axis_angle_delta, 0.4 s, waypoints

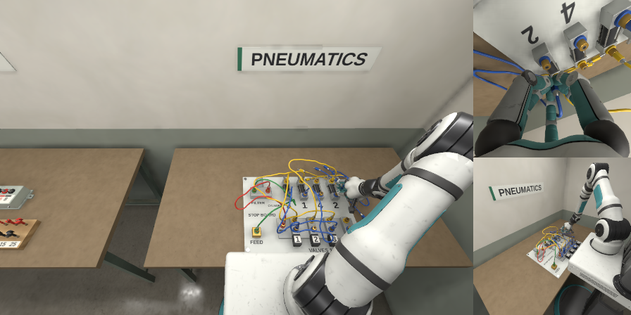R 505 -320 109, 50 9 -86, 85 15 51, 8, tips 0 -8 142, 10 -3 144, 11 10 143, -10 9 143, -9 -3 145. Base. Camera 19 184 933, 64 0 -77, 0 -100 0

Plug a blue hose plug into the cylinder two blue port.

position: 0.0 0.0 -1.1; rotation: -0.51 0.86 -0.01 1.8; gripper: 1.5; thumb: 0.0 1.8 -1.4; index: -3.3 1.0 -3.0; middle: -2.1 -2.4 -2.6; ring: 2.1 -2.4 -2.7; little: 3.4 1.0 -3.2
base: 0.0 0.0 0.0
